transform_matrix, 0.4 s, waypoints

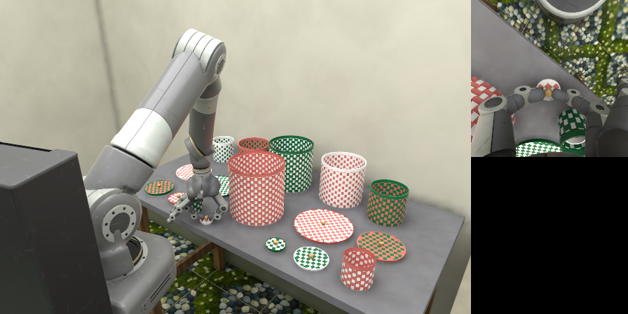R 570 55 13, 0 -1 -100, -31 95 -1, 11, tips 0 -20 158, 30 122 159, 0 14 160, -30 122 159. Base. Camera -372 -455 718, 84 35 -41, 37 -93 -3
matrix: -0.952 -0.306 0.003 0.570 -0.306 0.952 -0.006 0.055 -0.001 -0.007 -1.000 0.013; gripper: 0.011; thumb: 0.000 -0.020 0.158; index: 0.030 0.122 0.159; middle: 0.000 0.014 0.160; ring: -0.030 0.122 0.159
base: 0.000 0.000 0.000

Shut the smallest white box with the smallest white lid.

matrix: -0.952 -0.305 0.002 0.569 -0.305 0.952 -0.005 0.054 0.000 -0.006 -1.000 0.015; index: 0.030 0.119 0.162; ring: -0.030 0.119 0.162
